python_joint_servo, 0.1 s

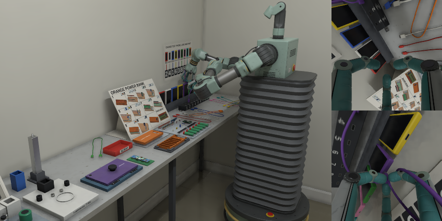R joints 64 11 -38 58 64 -105 58, 730 -163 171, 42 2 -91, 91 -1 42, 7, tips 0 -9 131, 11 6 132, -12 6 132. L joints 53 28 -65 125 69 -130 118, 528 105 176, 67 0 -74, -74 -1 -67, 30, tips 0 23 133, 20 -12 133, -20 -11 133. Torso joints 387. Base. Camera -467 1975 679, 52 -80 -29, -84 -54 0
right.servo_j([1.124, 0.187, -0.658, 1.009, 1.121, -1.833, 1.014])
right.gripper.move(0.007)
right.move_thumb(0.000, -0.009, 0.131)
right.move_index(0.011, 0.006, 0.132)
right.move_middle(-0.012, 0.006, 0.132)
left.servo_j([0.924, 0.483, -1.128, 2.181, 1.196, -2.263, 2.063])
left.gripper.move(0.030)
left.move_thumb(0.000, 0.023, 0.133)
left.move_index(0.020, -0.012, 0.133)
left.move_middle(-0.020, -0.011, 0.133)
torso.move(0.387)
base.move(0.000, 0.000, 0.000)

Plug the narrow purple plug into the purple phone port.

right.servo_j([1.113, 0.184, -0.665, 0.988, 1.107, -1.803, 0.995])
right.move_thumb(0.000, 0.006, 0.118)
right.move_index(-0.013, -0.008, 0.109)
right.move_middle(0.012, -0.007, 0.110)
left.servo_j([0.925, 0.482, -1.128, 2.178, 1.195, -2.260, 2.059])
left.move_middle(-0.019, -0.011, 0.133)
